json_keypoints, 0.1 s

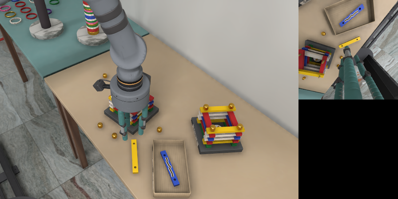R 525 -210 126, 0 0 -100, -25 -97 0, 43. Camera 256 -592 760, 45 51 -73, 78 -63 4
{"arm": {"points": [524.5, -210.6, 246.3, 533.0, -179.5, 126.4, 516.9, -240.9, 126.1]}}

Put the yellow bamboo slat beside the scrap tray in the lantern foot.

{"arm": {"points": [516.2, -224.9, 200.2, 521.3, -193.7, 80.2, 513.4, -256.6, 80.3]}}
